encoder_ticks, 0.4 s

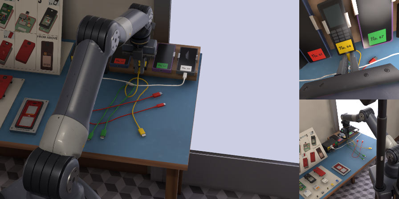R joints -25 63 45 0 73 -10, 616 262 54, -2 -1 -100, 58 -81 -1, 8. Torso joints 517. Base. Camera -307 -680 1193, 52 50 -70, 70 -71 1
1762,2767,2565,2051,2875,1930,8,517,0,0,2048

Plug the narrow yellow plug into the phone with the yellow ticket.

1763,2747,2602,2052,2841,1929,0,517,1,0,2048
